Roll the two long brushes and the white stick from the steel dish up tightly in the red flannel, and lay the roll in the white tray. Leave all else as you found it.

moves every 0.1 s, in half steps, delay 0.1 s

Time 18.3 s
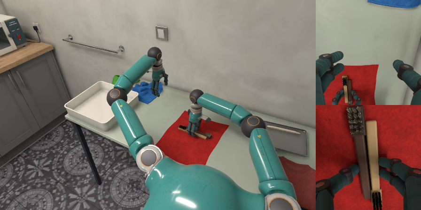C538 R539722469500600499441500420032t500476646i512524646m488525646e587663412 L496680516510599514556483581085t500552646i512450647m488450647e445648453

Rt500496500i500504500m500504500
Rt500495500i500504500m500504500
Rt500496500m500502500
hold
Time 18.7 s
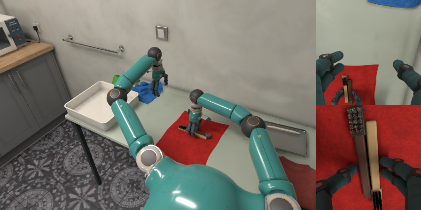C538 R539722469500600500441500420040t500472646i512528646m488529646e587663412 L496680516510599514556483581085t500552646i512450647m488450647e445648453

hold
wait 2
R500496500
R500488500
R500480500
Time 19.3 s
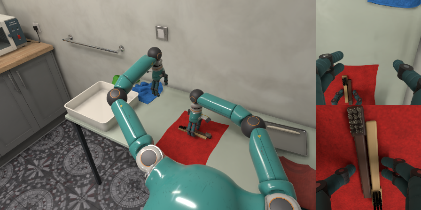C538 R539721469500600499441500420044t500469646i512530646m488530646e587662412 L496680516510599514556483581085t500552646i512450647m488450647e445648453

R509466494
R518450488e521466490
R523450484e528462487
R524458482
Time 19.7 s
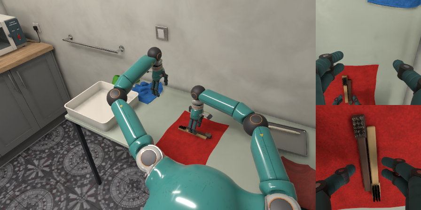C538 R541713467500600500441500420044t500469646i512530646m488530646e590656410 L496680516510599514556483581085t500552646i512450647m488450647e445648453

R516476487500500500500
hold
R500500500
hold
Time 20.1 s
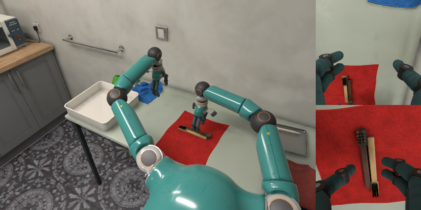C538 R544708465500600500441500420044t500469646i512530646m488530646e594654409 L496680516510599514556483581085t500552646i512450647m488450647e445648453

R502500501t500504500i500497500m500497500
R520500499500498500500t500505500i500495500m500495500
R544500498t500505500
R575502499500498500500t500504500i500495500m500495500
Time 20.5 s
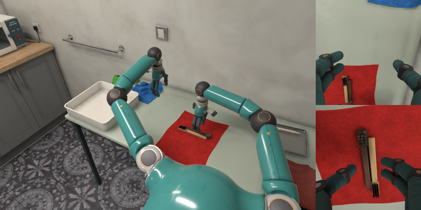C538 R546708465500600500441500419039t500472646i512528646m488528646e595654409 L496680516510599514556483581085t500552646i512450647m488450647e445648453

R598502497500496500500t500503499i500498500m500498500
R606502495500496500500t500501500i500498500m500498500e581498474
R606502495500496500500t500503499i500498500m500498500e572496473
R608502496500496500500t500500501i500499500m500499500e568502473
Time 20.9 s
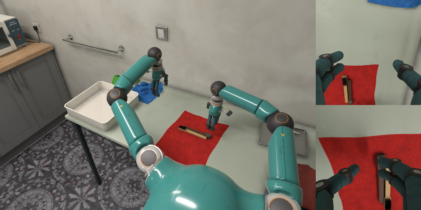C538 R565709464500600500443500418031t500476645i512524646m488524646e611654405 L496680516510599514556483581085t500552646i512450647m488450647e445648453

R608502496500496500500e565506471
R608502496500496500500t500499500e560510470
R608504496498496499500e553510470
R608502496498496499500e547506468
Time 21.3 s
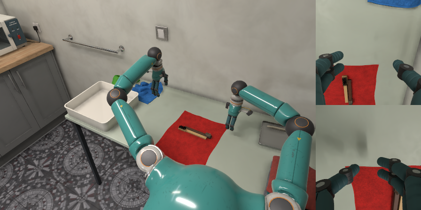C538 R589709463500600500446500416030t500476646i512523646m488523646e626656398 L496680516510599514556483581085t500552646i512450647m488450647e445648453

R606502495500496500500e543506471
R606502495e540510471
R608502496501496498500e535508472
R608502496e528508480
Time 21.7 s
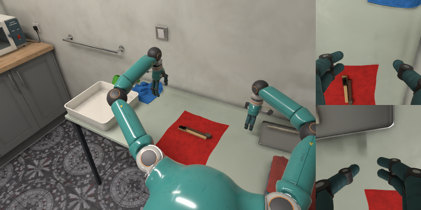C538 R615710462499600500448500415030t500476645i512523646m488523646e637658390 L496679516510598514556483581085t500552646i512450647m488450647e445648453

R608504496498496499500e521512483
R608504496498496499500e515510488
R606502495500496500500e511506490
R605502497500496500500
